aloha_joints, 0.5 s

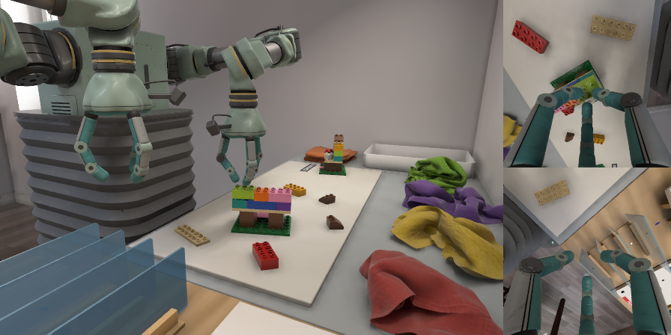R joints 114 59 -109 135 -111 100 -67, 352 -261 190, 0 0 -100, 33 -94 0, 47, tips 0 -31 147, 27 16 147, -27 16 147. L joints 98 11 -103 103 -112 92 -98, 431 -15 129, 0 0 -100, -95 -32 0, 18, tips 0 17 146, 14 -8 147, -15 -9 146. Torso joints 357. Base. Camera 758 -608 317, -45 86 -24, 89 46 0
[1.710, 0.196, -1.791, 1.806, -1.962, 1.614, -1.713, 0.12, 0.000, 0.017, 0.146, 0.014, -0.008, 0.147, -0.015, -0.009, 0.146, 1.993, 1.027, -1.908, 2.350, -1.933, 1.737, -1.171, 0.33, 0.000, -0.031, 0.147, 0.027, 0.016, 0.147, -0.027, 0.016, 0.147, 0.357, 0.000, 0.000, 0.000]

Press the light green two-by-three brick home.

[1.701, 0.194, -1.797, 1.805, -1.971, 1.607, -1.709, 0.01, 0.000, 0.010, 0.147, 0.005, -0.003, 0.147, -0.008, -0.005, 0.147, 1.993, 1.027, -1.908, 2.349, -1.933, 1.737, -1.171, 0.33, 0.000, -0.031, 0.146, 0.027, 0.016, 0.147, -0.027, 0.016, 0.147, 0.357, 0.000, 0.000, 0.000]
